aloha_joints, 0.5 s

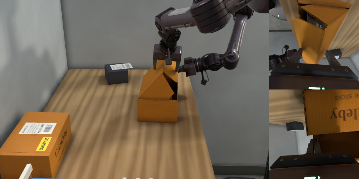R joints 0 35 -75 84 67 -10 42, 421 -180 915, 97 -2 -26, 2 100 1, 2. L joints 62 30 -93 94 -45 -11 50, 439 -41 988, 6 -51 -86, 100 -1 8, 82. Torso joints 932. Base. Camera 411 1288 1501, 11 -90 -42, -99 -12 -2
[1.088, 0.519, -1.617, 1.636, -0.794, -0.192, 0.879, 0.75, -0.005, 0.606, -1.317, 1.469, 1.165, -0.177, 0.729, 0.02, 0.932, 0.000, 0.000, 0.000]

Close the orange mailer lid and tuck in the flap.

[1.085, 0.520, -1.620, 1.636, -0.784, -0.203, 0.873, 0.75, -0.011, 0.612, -1.318, 1.480, 1.168, -0.178, 0.727, 0.18, 0.932, 0.000, 0.000, 0.000]
